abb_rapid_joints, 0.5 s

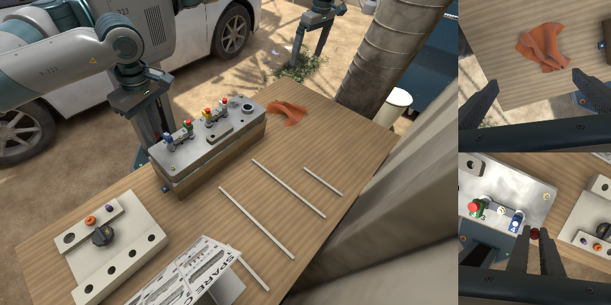R joints 97 48 -83 124 100 -98 62, 490 -218 1037, 0 -1 -100, 26 -97 1, 16. L joints 101 68 -90 105 97 -99 27, 544 447 1039, 0 0 -100, -18 -98 0, 128. Torso joints 691. Base. Camera 918 -356 1482, -43 43 -79, 70 72 1
T_ROB_R: MoveAbsJ [96.6,47.6,-82.7,123.7,100.4,-98.0,62.1], vmax, fine, tool0;
T_ROB_R: g_MoveTo 15.7;
T_ROB_L: MoveAbsJ [101.0,67.9,-89.6,105.2,96.6,-99.0,27.3], vmax, fine, tool0;
T_ROB_L: g_MoveTo 127.6;
Set_torso [691.2];
Set_base [0.0,0.0,0.0];

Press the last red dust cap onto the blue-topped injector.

T_ROB_R: MoveAbsJ [98.3,42.5,-81.5,123.2,103.1,-98.5,67.0], vmax, fine, tool0;
T_ROB_R: g_MoveTo 0.0;
T_ROB_L: MoveAbsJ [101.0,68.0,-89.6,105.2,96.6,-99.0,27.3], vmax, fine, tool0;
Set_base [-0.1,0.1,0.0];
